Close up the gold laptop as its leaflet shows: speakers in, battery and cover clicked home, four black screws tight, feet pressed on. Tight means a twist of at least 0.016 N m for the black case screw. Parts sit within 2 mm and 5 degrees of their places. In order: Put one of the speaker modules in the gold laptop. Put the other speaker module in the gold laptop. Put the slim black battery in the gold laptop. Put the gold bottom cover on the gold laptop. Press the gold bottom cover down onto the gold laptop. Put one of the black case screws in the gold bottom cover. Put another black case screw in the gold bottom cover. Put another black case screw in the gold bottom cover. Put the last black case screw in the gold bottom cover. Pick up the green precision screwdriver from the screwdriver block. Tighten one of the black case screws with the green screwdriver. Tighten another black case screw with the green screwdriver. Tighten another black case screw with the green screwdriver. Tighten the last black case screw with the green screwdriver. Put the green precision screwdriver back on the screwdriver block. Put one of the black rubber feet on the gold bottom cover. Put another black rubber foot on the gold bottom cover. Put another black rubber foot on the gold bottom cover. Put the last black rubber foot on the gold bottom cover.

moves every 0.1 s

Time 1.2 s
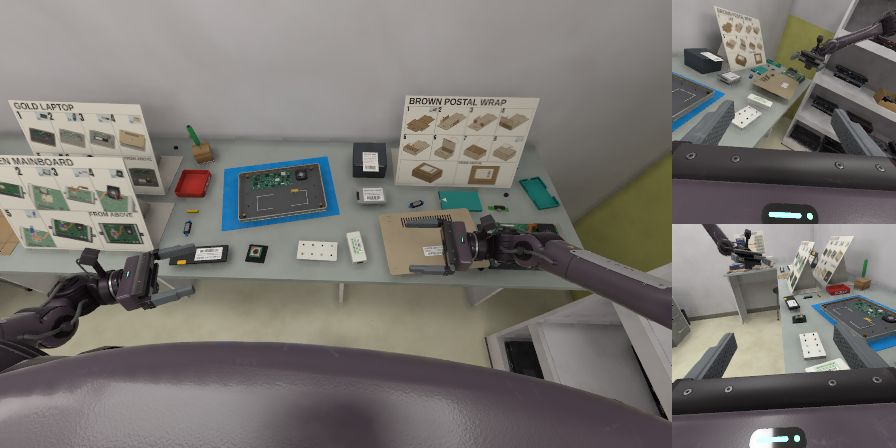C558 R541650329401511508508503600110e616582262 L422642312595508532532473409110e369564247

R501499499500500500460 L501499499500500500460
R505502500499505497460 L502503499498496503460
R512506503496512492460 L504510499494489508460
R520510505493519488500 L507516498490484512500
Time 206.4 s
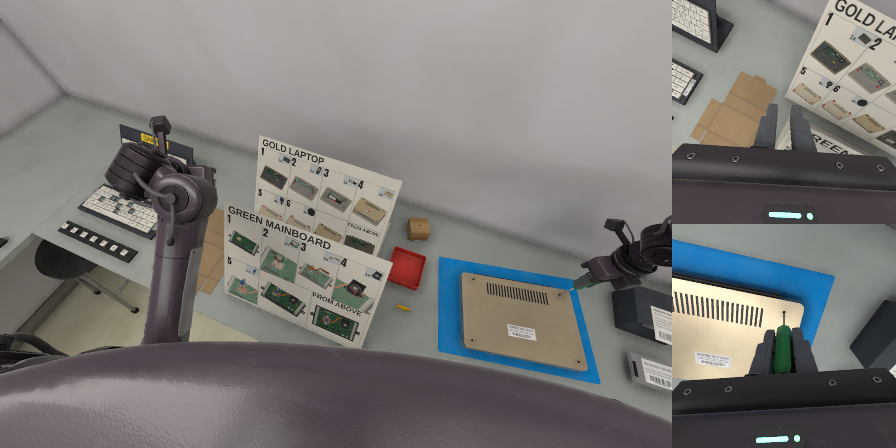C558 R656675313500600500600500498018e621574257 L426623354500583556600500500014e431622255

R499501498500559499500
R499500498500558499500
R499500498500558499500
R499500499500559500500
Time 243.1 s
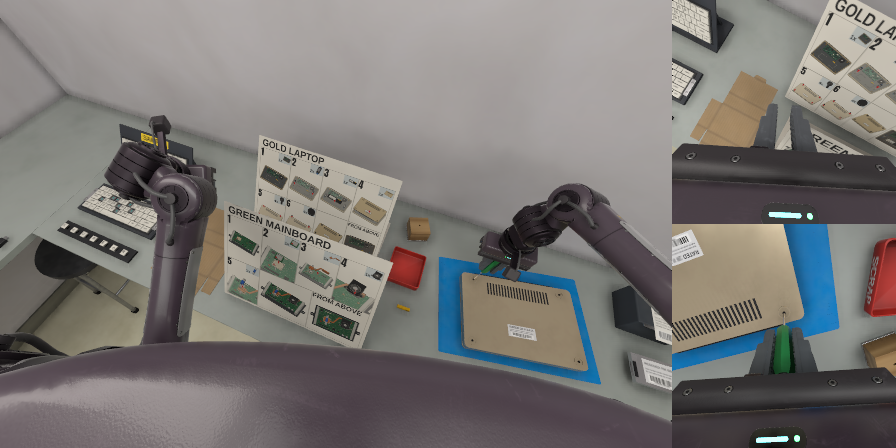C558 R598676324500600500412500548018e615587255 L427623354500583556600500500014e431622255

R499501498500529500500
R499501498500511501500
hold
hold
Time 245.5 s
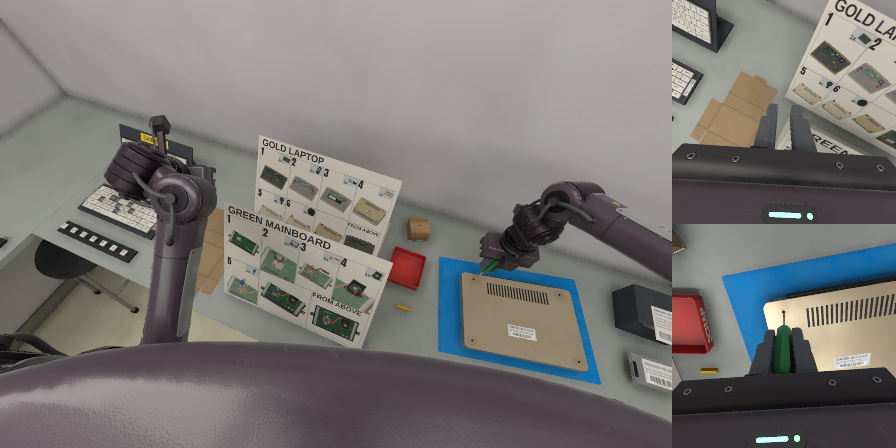C558 R599675325500600500599500483018e619573261 L426623353500583556600500500014e431622255

R498499499500442500500
R498499499501444500500
R499499499501451500500
R499500498500460500500
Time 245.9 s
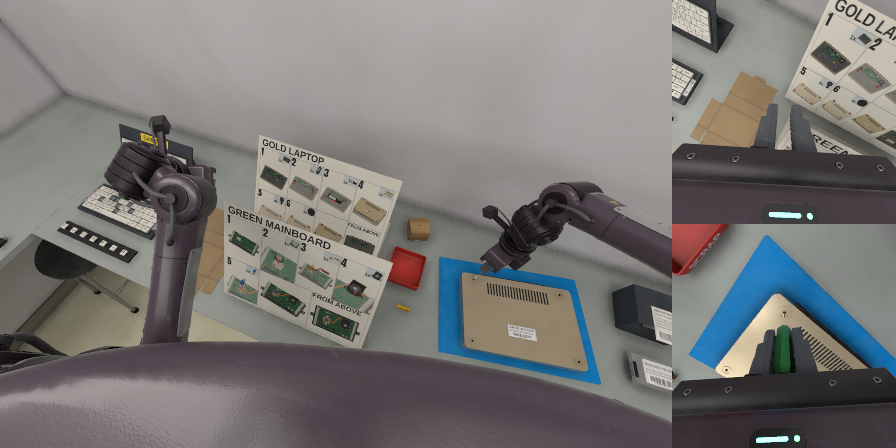C558 R598675324500600500578500562018e620571262 L426623353500583556600500500014e431622255

R499502499500477500500
R499502499
R499501499500499500500
hold
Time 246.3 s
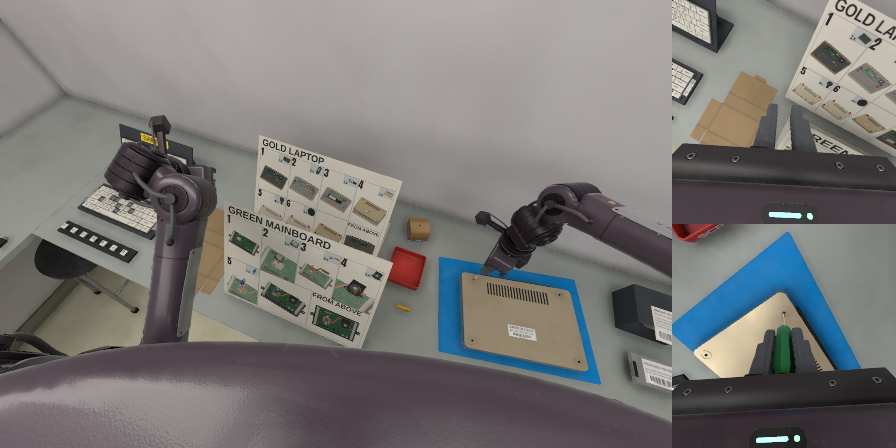C558 R598675325500600500564500577018e620571263 L426623353500583556600500500014e431622255

hold
R499501499500517500500
R499501499500535500500
R499501499500547500500
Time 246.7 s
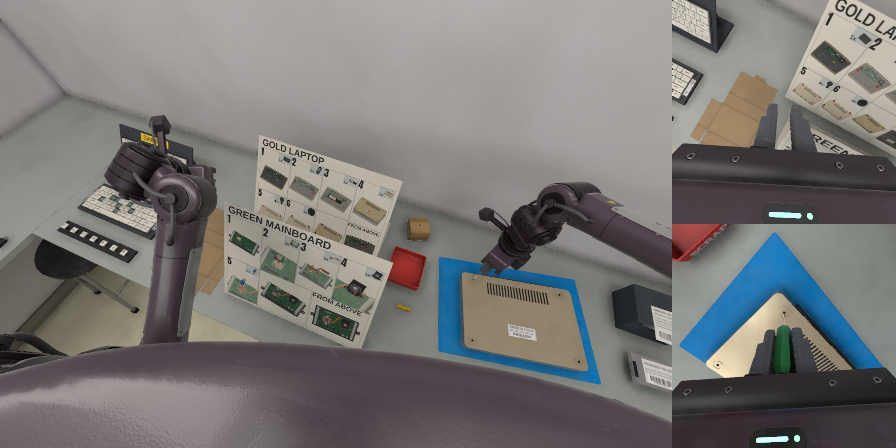C558 R598675325500600500581500558018e619572262 L426623354500583556600500500014e431622255

R500501499500555500500
R500501498500559500500
R500501498500560500500
R500501498500559500500
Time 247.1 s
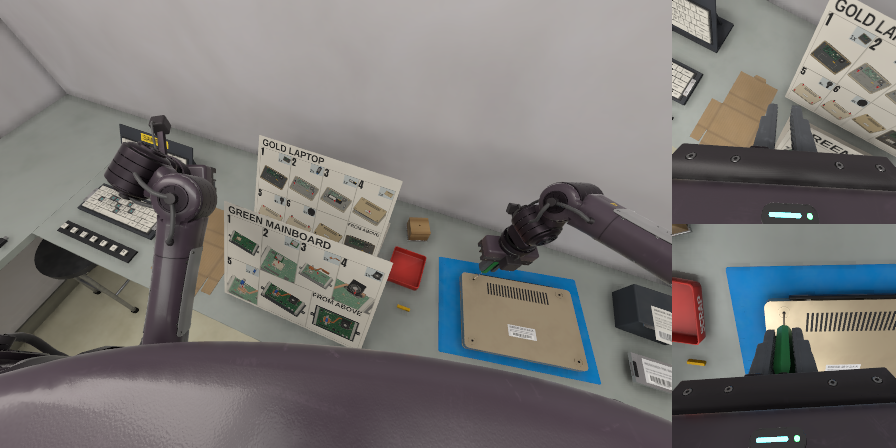C558 R599675325500600500597500476018e619575261 L427623354500583556600500500014e431622255

R499501498500559500500
R499501498500559500500
R499501498500559500500
R499501498500559500500
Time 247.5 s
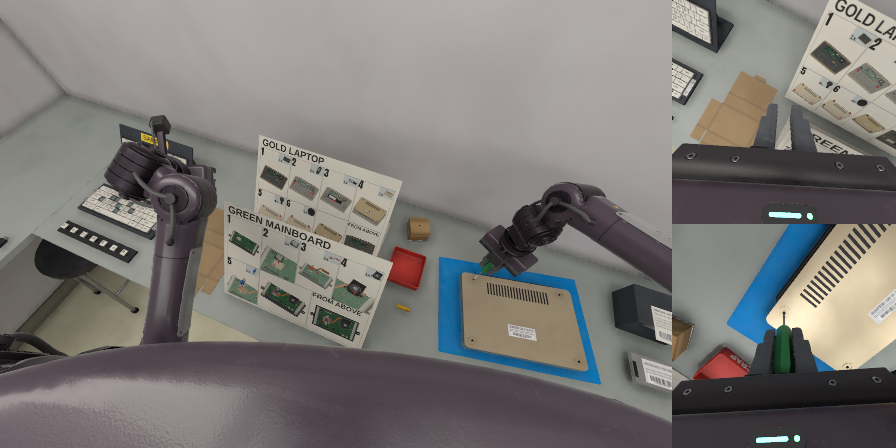C558 R599675325500600500543500410018e618578259 L426623354500583556600500500014e431622255

R499501498500559500500
R499501498500559500500
R499501498500559500500e497506500
R499501498500560500500
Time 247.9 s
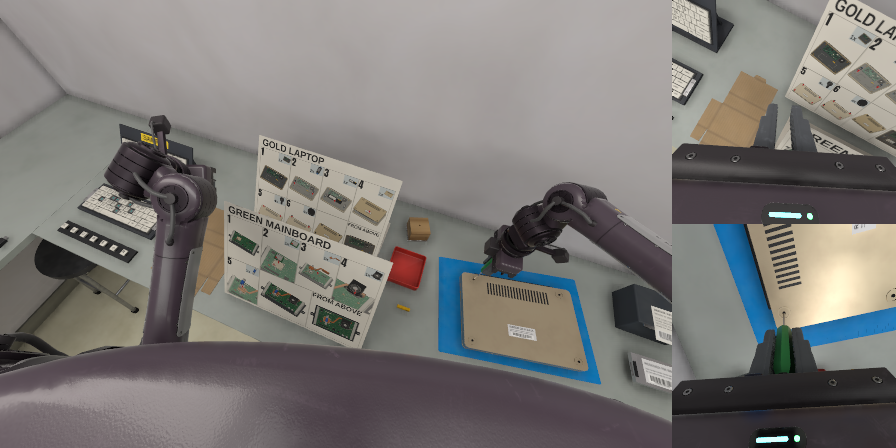C558 R599676324500600500456500410018e618581258 L426623354500583556600500500014e431622255

R499501498500560501500
R499501498500559501500
R499501498500559500500
R499501498500559500500
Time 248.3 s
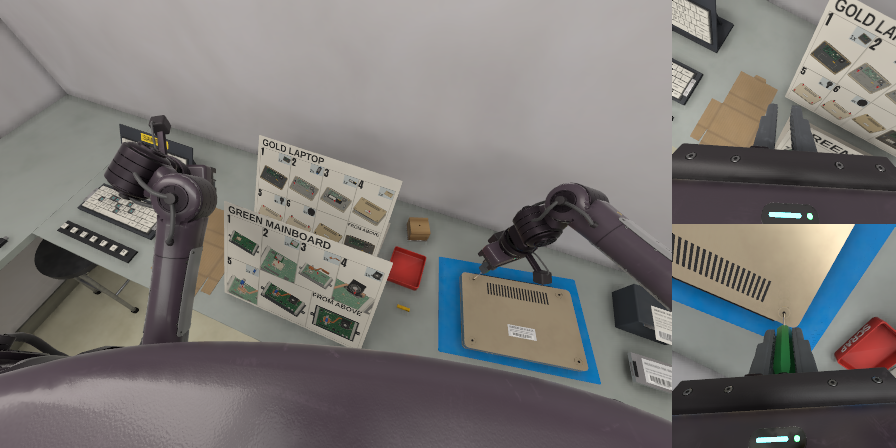C558 R598676324500600500402500479018e616584256 L426623354500583556600500500014e431622255

R499501499500559501500
R499501499500560501500
R498500499500555500500
R498498499500534500500
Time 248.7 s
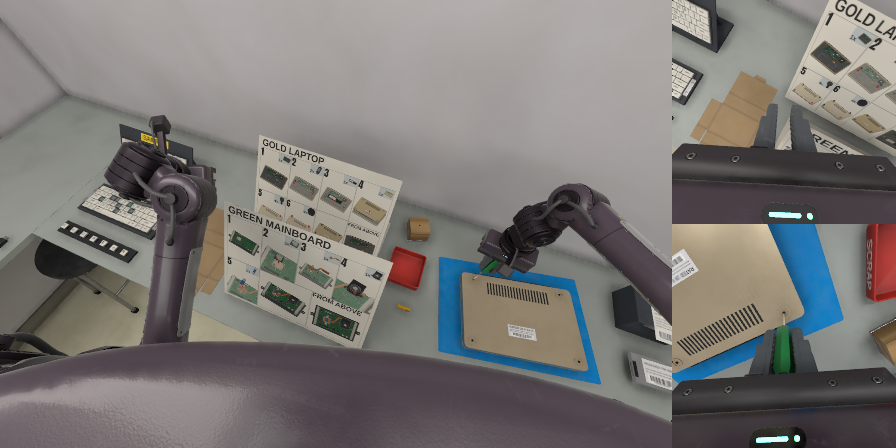C558 R598676324500600500421500561018e615588255 L426623354500583556600500500014e431622255

R499496498500508501500
R499496498500478501500
R500497498500454500500
R500498499500444500500
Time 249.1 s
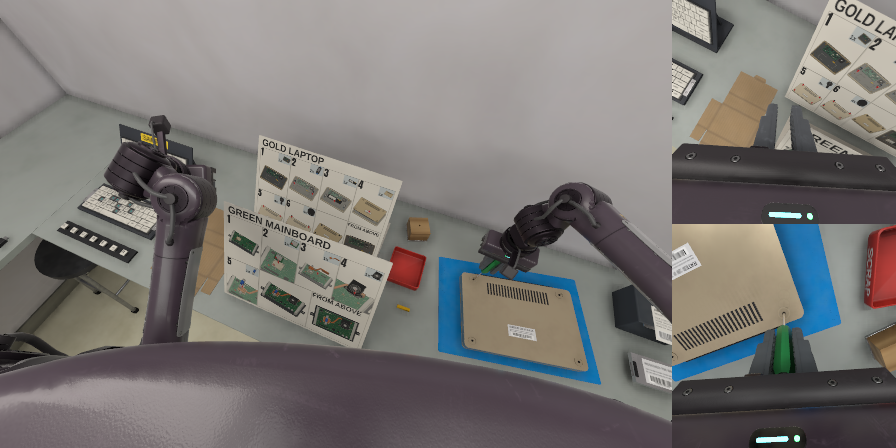C558 R598675324499600500407500538018e615586255 L426623353500583556600500500014e431622255

R500499500500442500500e503490507
R500499499500442499500
R500499499501442500500
R499499499500442500500
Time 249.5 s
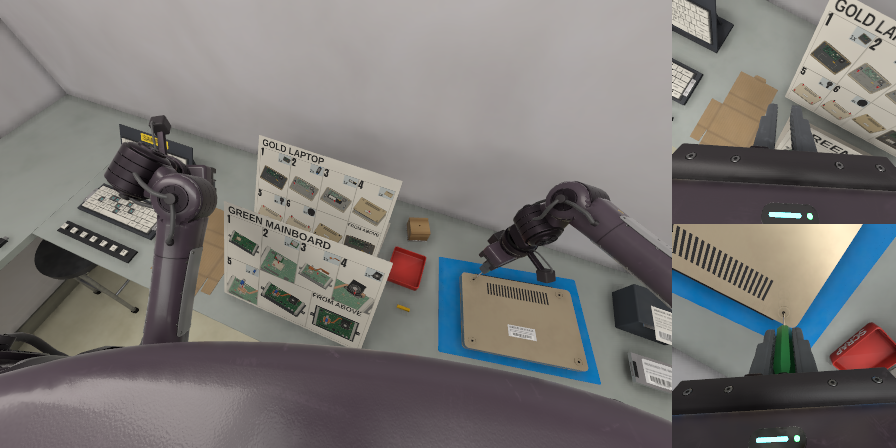C558 R599675324500600500413500451018e617582256 L426623353500583556600500500014e431622254

R499499499500442500500
R499499499500442500500
R500499499501442500500
R499498500501442500500
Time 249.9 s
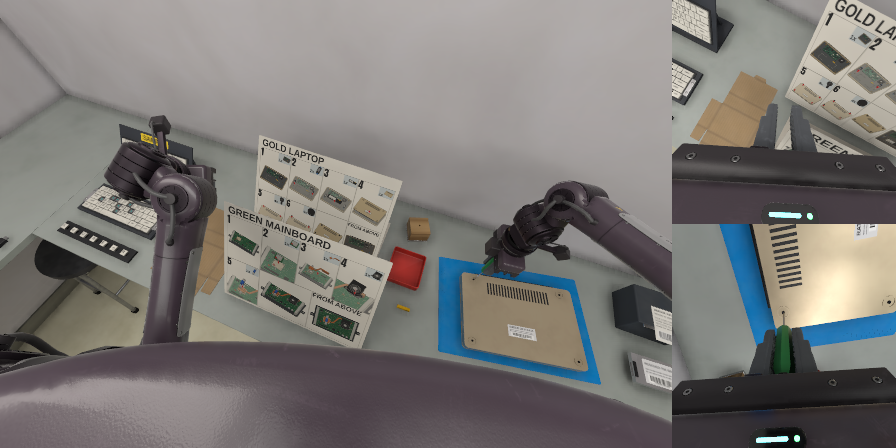C558 R599675324500600500483500401018e618579258 L426623353500583556600500500014e431622255

R499499500500442500500
R499499500500442500500
R499499499500442500500
R499499499501442500500
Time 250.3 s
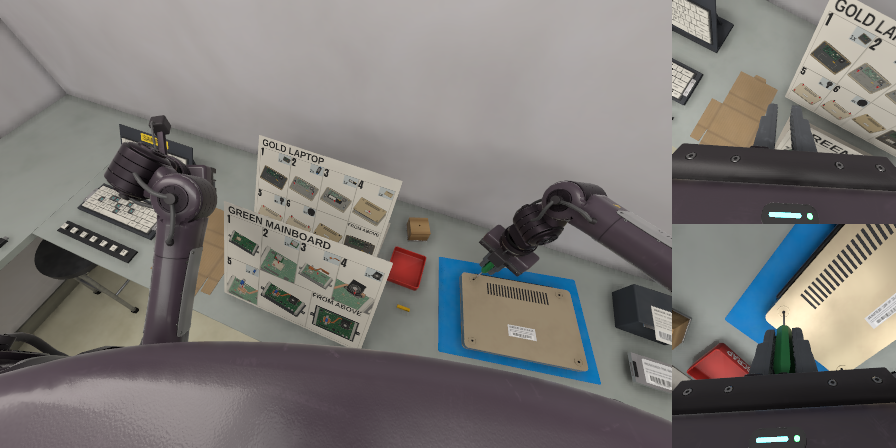C558 R599675324500600499567500426018e618577259 L426623353500583556600500500014e431622255

R499498499501442500500
R499499499500442500500
R498499500500442500500
R498499499500442500500e500492507
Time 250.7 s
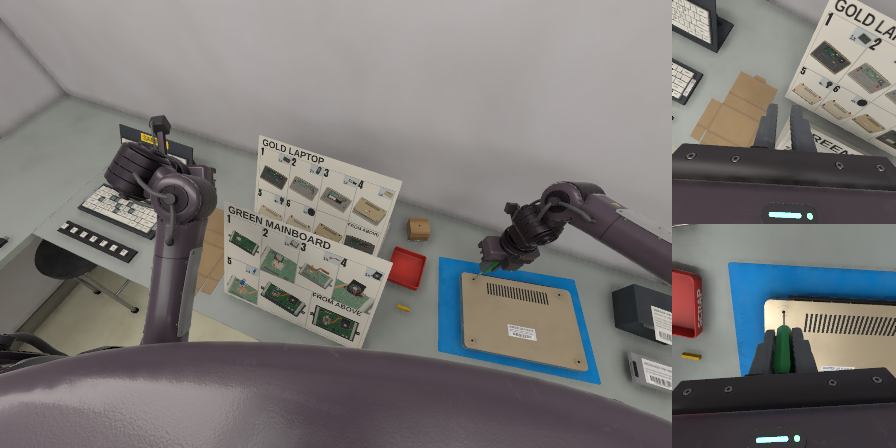C558 R598675325500600500600500505018e619574260 L426623353500583556600500500014e431622255

R499499498500443500500
R499500499500450500500
R499501499500460500500
R499501499500477500500
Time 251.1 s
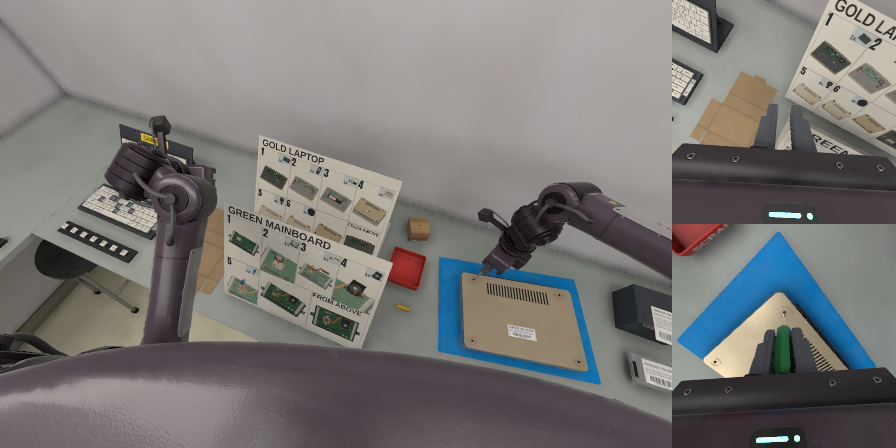C558 R598675325500600500569500573018e619572262 L426623353500583556600500500014e431622255

R499502498
hold
hold
R499501499500517500500
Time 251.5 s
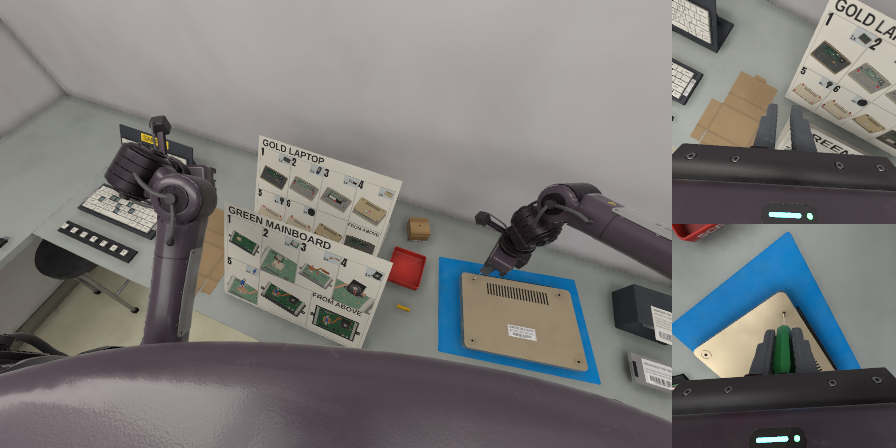C558 R598676325500600500564500577018e619572262 L426623353500583556600500500014e431622255

R499501499500535500500
R499501499500547500500
R500501499500555500500
R500501499500559500500
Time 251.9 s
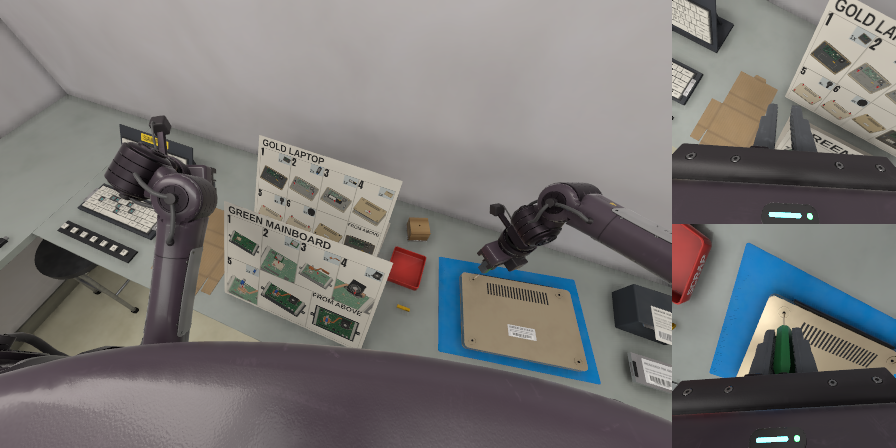C558 R598676325500600500598500521018e619574261 L426623354500583556600500500014e431622255

R500501498500559500500
R500501498500559500500
R500501498500560500500
R499501498500559500500
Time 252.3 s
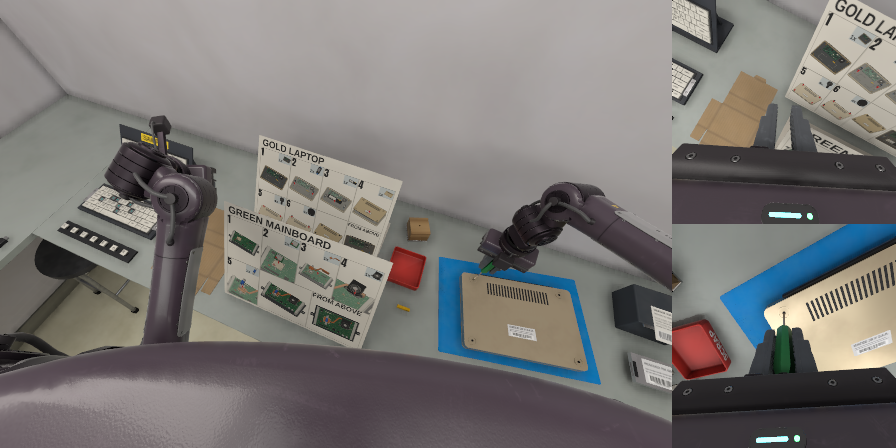C558 R599676325500600500577500437018e618577260 L427623354500583556600500500014e431622255

R499501498500559500500
R499501498500559500500
R499501498500560500500e497506500
R499501498500559500500
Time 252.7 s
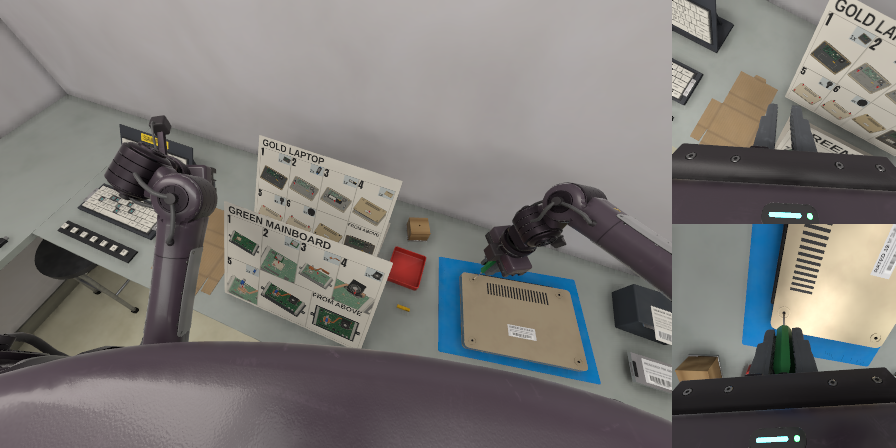C558 R599676325500600500499500400018e618580258 L426623354500583556600500500014e431622255

R499501498500559500500
R499501498500559500500
R499501498500559500500
R499501498500560501500
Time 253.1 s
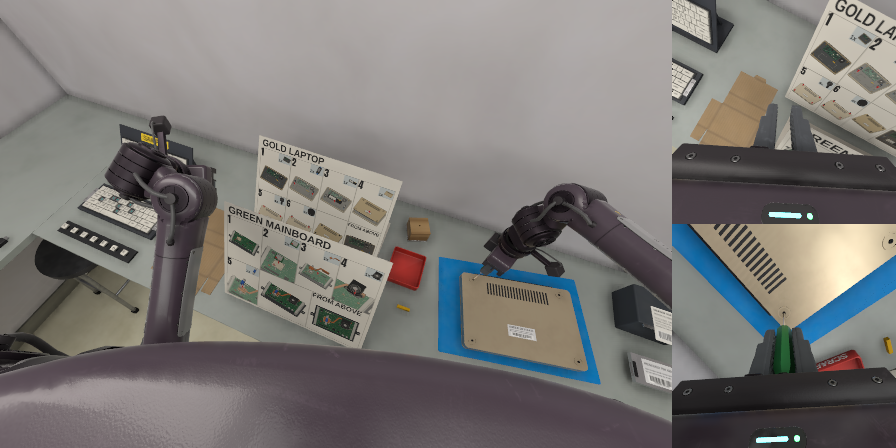C558 R599676324500600500421500438018e617583257 L426623354500583556600500500014e432622255

R499501498500560501500
R499501498500559500500
R499501499500559500500
R499501499500559501500
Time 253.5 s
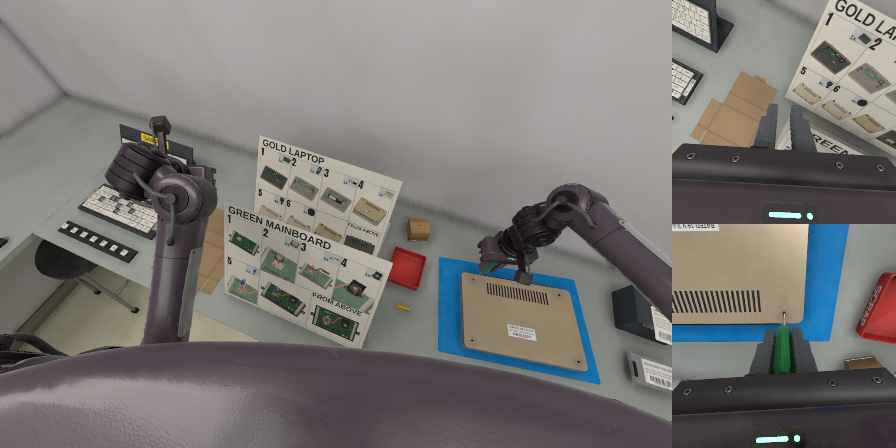C558 R598676324500600500403500523018e615587255 L427623354500583556600500500014e432622255

R499500499500555500500e496506500
R499498498500535500500
R499496498500508500500e502495503
R499496498500477500500e505489506
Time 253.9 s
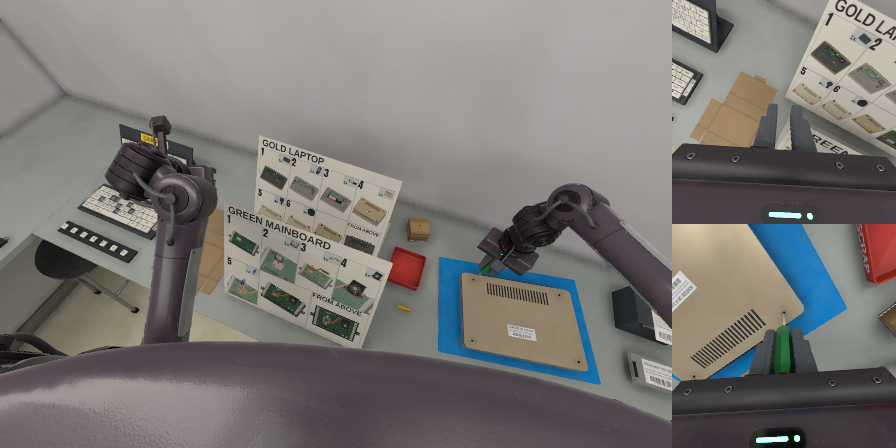C558 R598675324500600500426500567018e615587255 L426623353500583556600500500014e431622254

R499497499500454500500
R500498499500444501500
R500499499500442500500
R500499499500442500500
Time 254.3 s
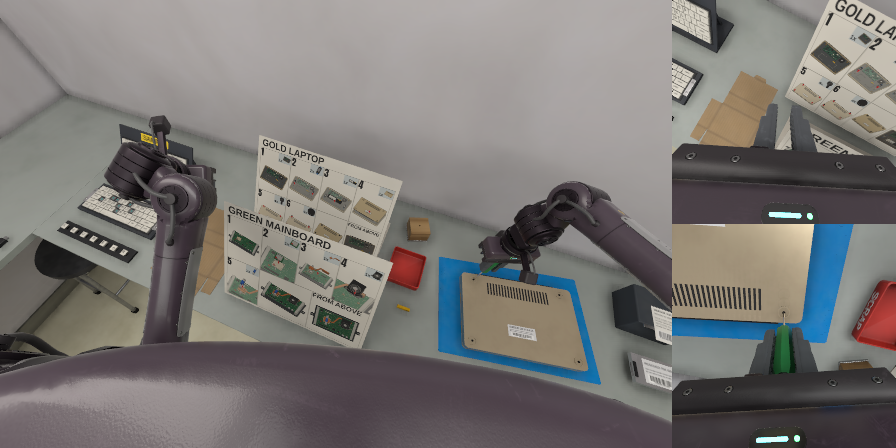C558 R598675324500600500400500494018e617583256 L426623353500583556600500500014e431622255

R500499499500442500500
R500499499500443500500
R499499499501442500500
R499499499501442500500
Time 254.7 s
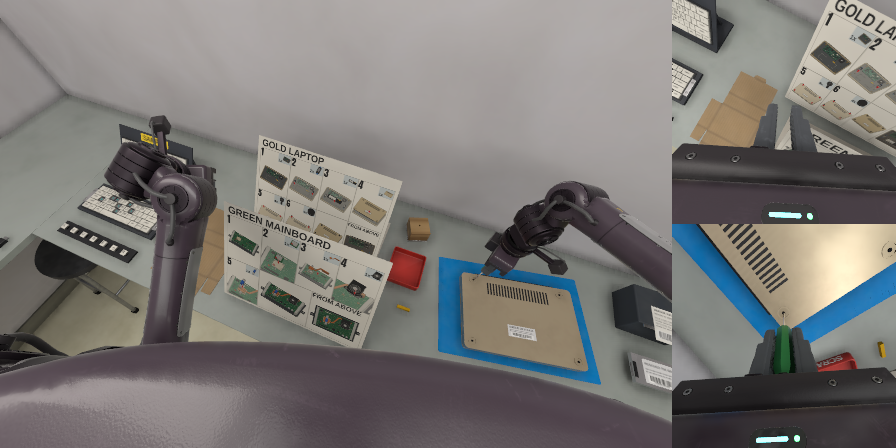C558 R599675324500600500442499418018e618580257 L426623353500583556600500500014e431622255

R499498500500442499500
R499499500500442499500
R499499500500442500500
R499499499500442500500
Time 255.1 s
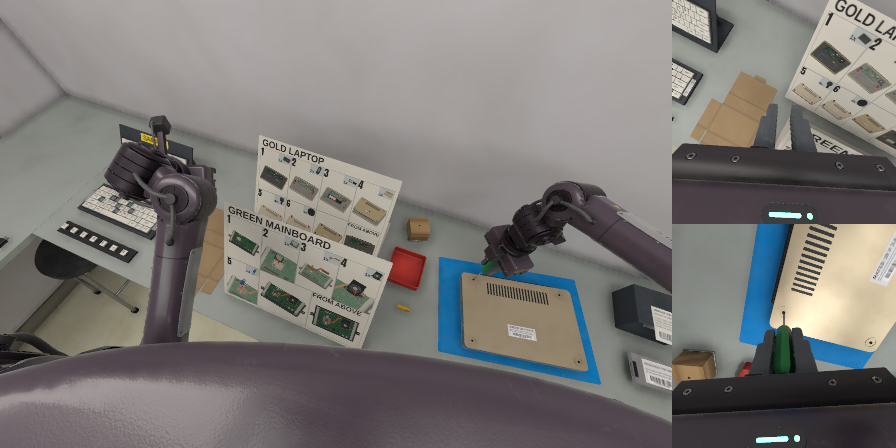C558 R599675324500600500527500404018e618578259 L426623353500583556600500500014e431622255

R499499499500442500500e501491506
R499498499500442500500
R499498499500442500500
R499499499500442501500
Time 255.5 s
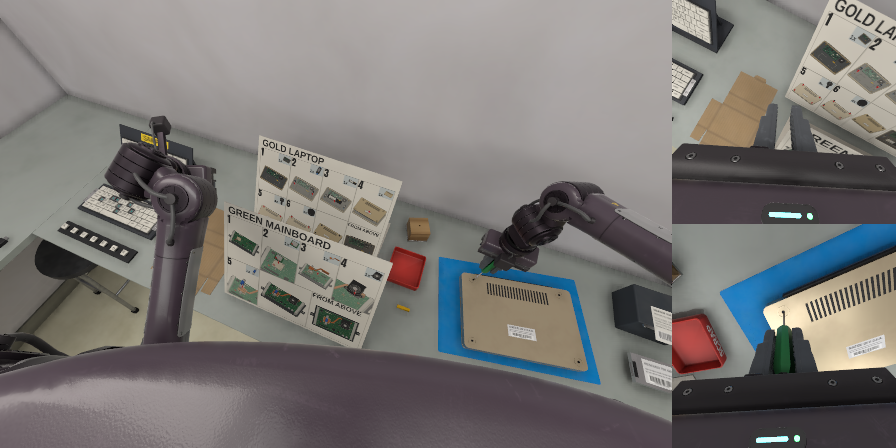C558 R598675324501600500592499461018e619574261 L426623353500583556600500500014e431622254

R499499500500442501500
R499499499501442500500
R498499499501443500500
R498500498500450500500
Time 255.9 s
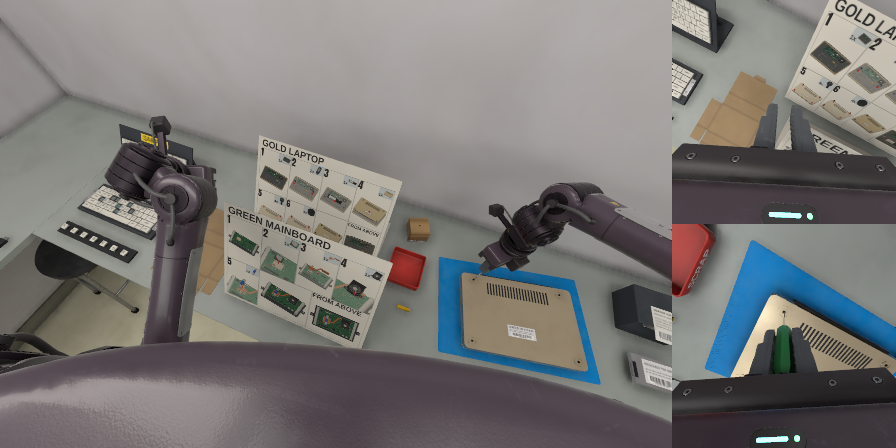C558 R598675324500600500588500547018e620572261 L426623353500583556600500500014e431622254

R499501499500460500500
R499502499500477500500
R499502500
hold
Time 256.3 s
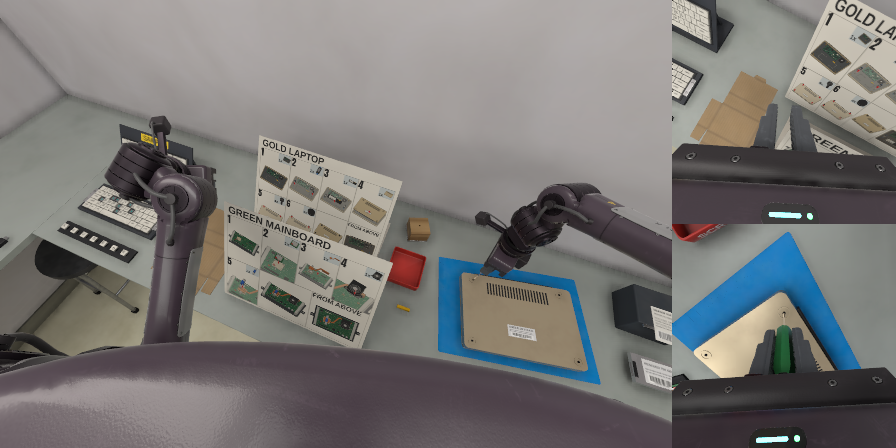C558 R598676325500600500564500577018e619571263 L426623353500583556600500500014e431622255

hold
hold
R499501498500517500500
R499501499500535500500
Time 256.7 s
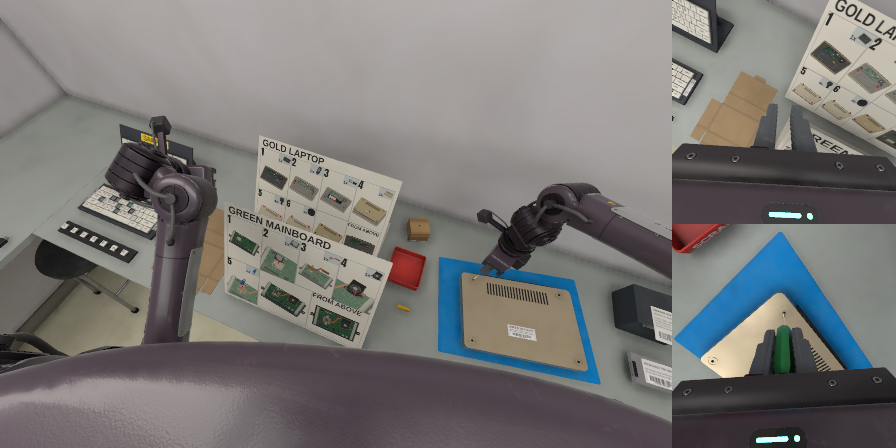C558 R598676325500600500576500565018e619571263 L426623354500583556600500500014e432622255

R499501499500547500500
R500501499500555500500
R500501498500559500500
R500501498500559500500
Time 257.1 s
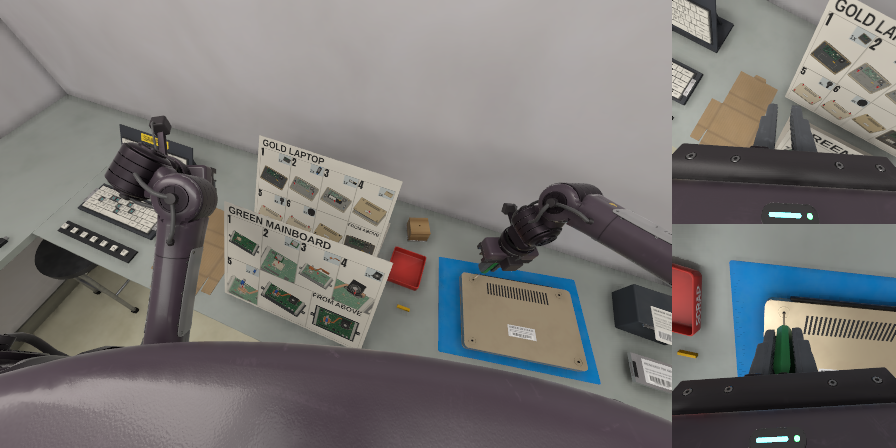C558 R599676325500600500599500487018e619574261 L427623354500583556600500500014e432622255

R499501498500559500500
R499501498500559500500
R499501498500559500500
R500501498500559500500
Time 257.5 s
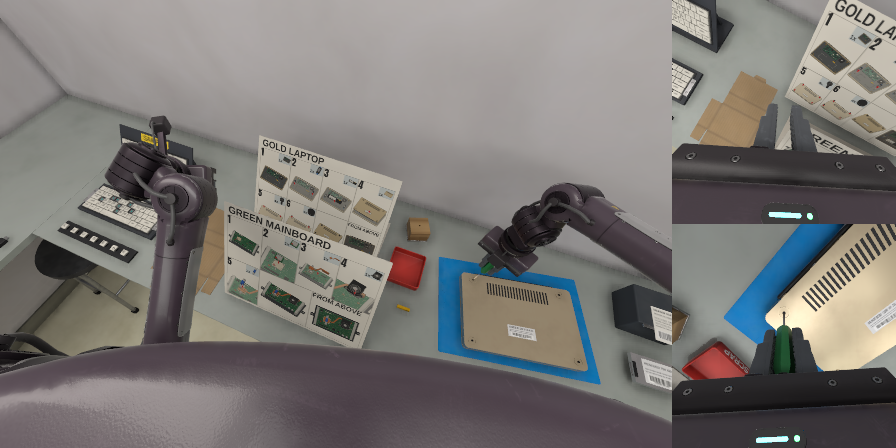C558 R599676325500600500553500415018e618577259 L426623354500583556600500500014e432622255

R499501498500560500500
R499501498500560500500
R499501498500559500500
R499501498500559500500
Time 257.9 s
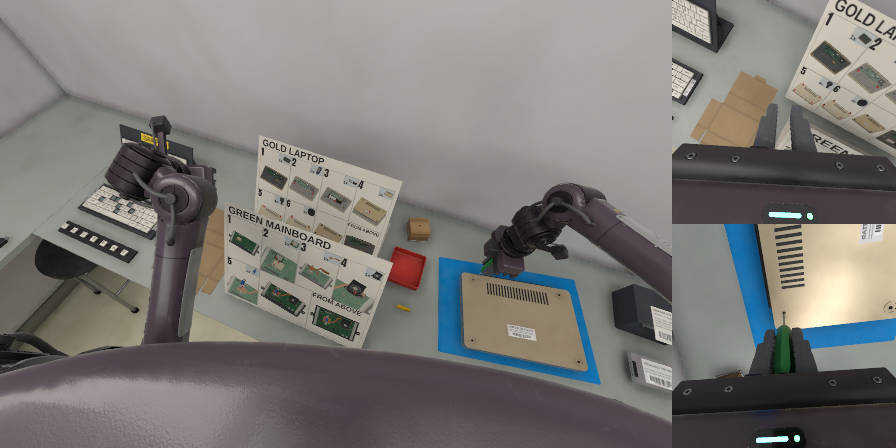C558 R599676324500600500466500406018e617581258 L426623354500583556600500500014e432622255

R499501498500559501500
R499501498500559501500
R499501498500560500500
R499501498500559500500e496507501
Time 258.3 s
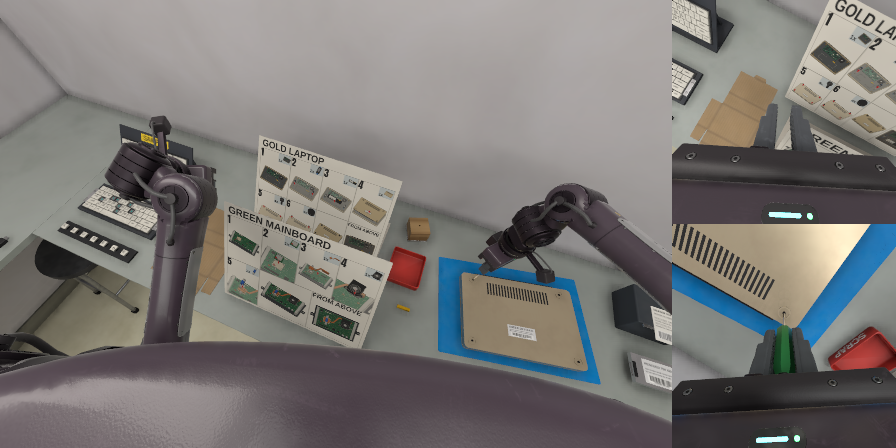C558 R598676324500600500405500468018e616584256 L426623354500583556600500500014e432622255

R499501498500559501500
R499501498500559501500
R499501499500559500500
R499500499500556500500
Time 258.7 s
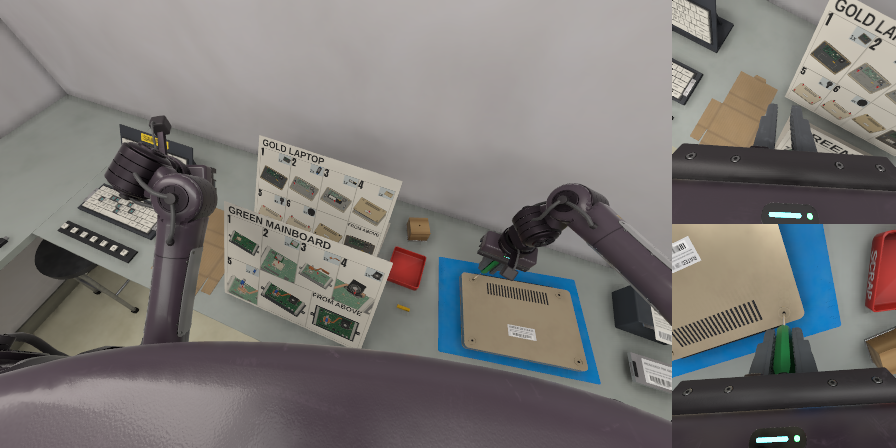C558 R598676324500600500415500553018e615587255 L426623354500583556600500500014e431622255

R499498499500535500500e498502501
R499496498500508501500
R499496498500477501500e504490505
R500497499500453500500e504489508
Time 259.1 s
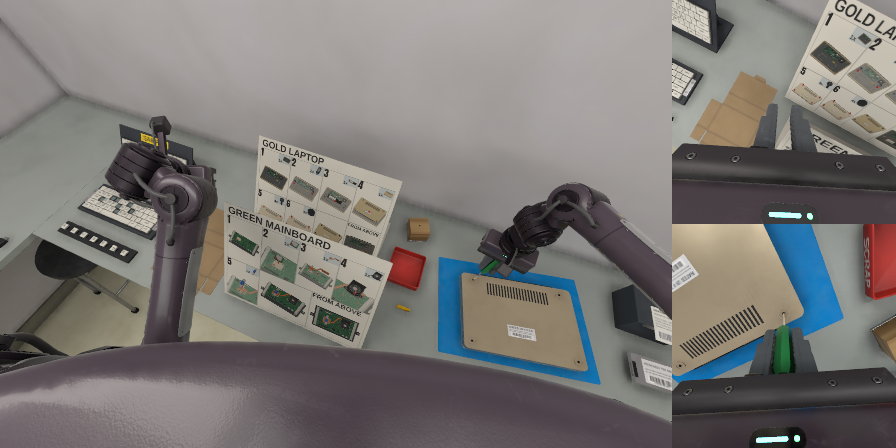C558 R598675324499600500412500547018e615586255 L426623353500583556600500500014e431622255

R500498499500444500500
R499499499500443500500
R500499499501442500500
R500499499501442500500
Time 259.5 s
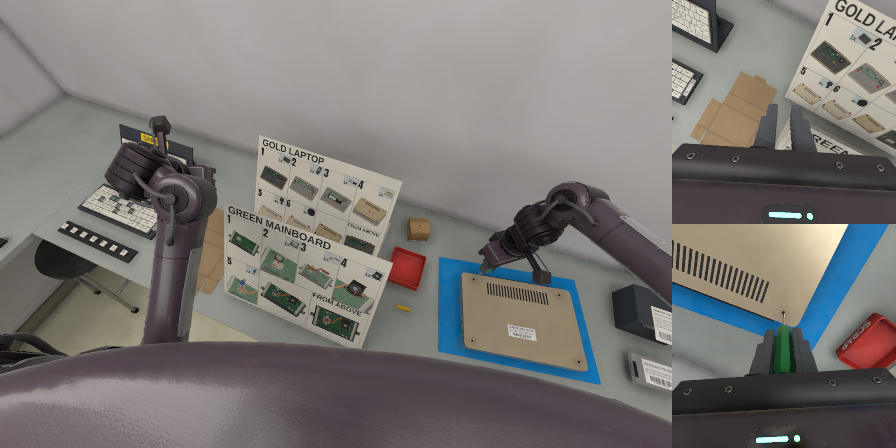C558 R599675324499600500408499461018e617582257 L426623353500583556600500500014e431622254

R500499499500442499500
R499498499500442499500
R499499499500442500500
R499499500500442500500
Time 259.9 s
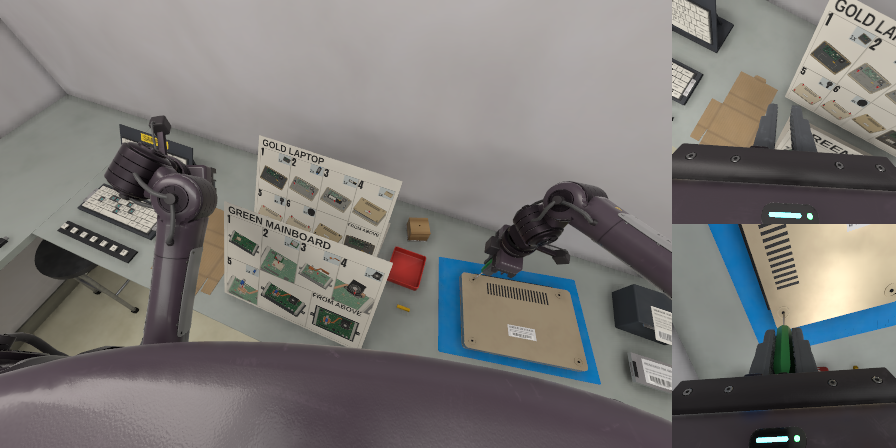C558 R599675324500600499473500404018e618579258 L426623353500583556600500500014e431622255

R499499500500442500500
R499499499500442500500
R499499499500442500500e501491506
R499499499500442500500
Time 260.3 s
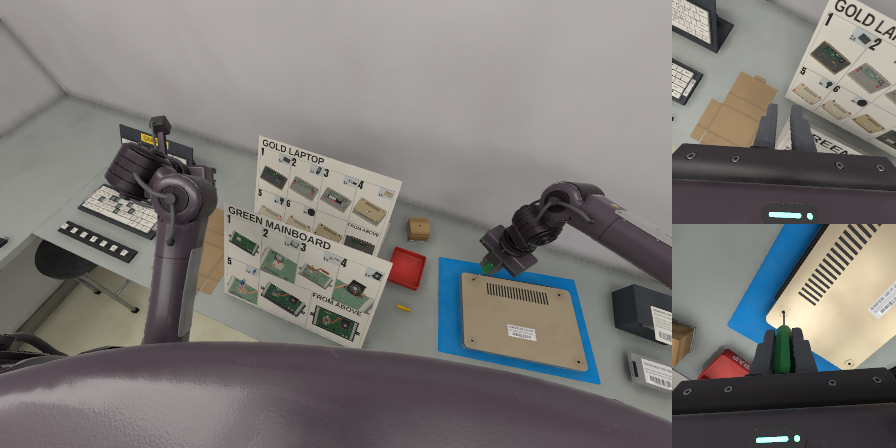C558 R598675324500600500558499419018e618576260 L426623353500583556600500500014e431622255

R499498499501442500500
R499499499501443500500
R499499499500442500500
R499499499500442500500
